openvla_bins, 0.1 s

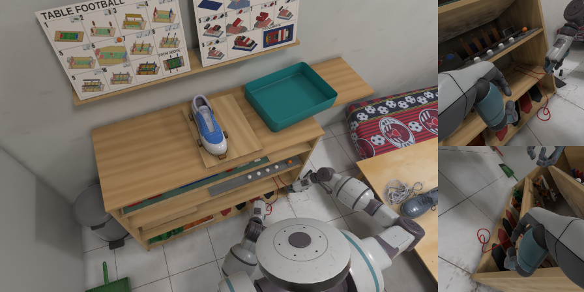R 458 266 1701, -15 28 95, -95 23 -22, 6, tips 24 40 133, 27 77 135, 9 54 93. L 226 354 1493, 18 31 93, -1 95 -32, 4, tips 24 -41 133, 27 -76 135, 9 -54 93. Base. Camera 1826, 0 -54 -84

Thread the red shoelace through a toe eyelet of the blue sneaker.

127 127 132 128 128 128 13 128 128 128 128 128 128 128 128 128 128 128 128 128 128 128 8 128 128 128 128 128 128 128 128 128 128 128 128
